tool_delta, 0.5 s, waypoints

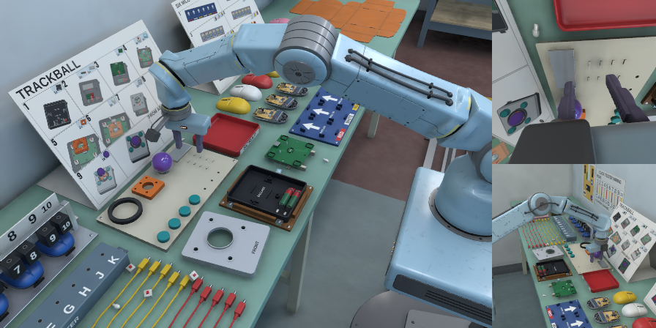R -161 628 819, 1 100 0, 96 0 -29, 44. Camera 680, 0 65 76, 100 0 0

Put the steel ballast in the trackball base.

R511467504501500519499
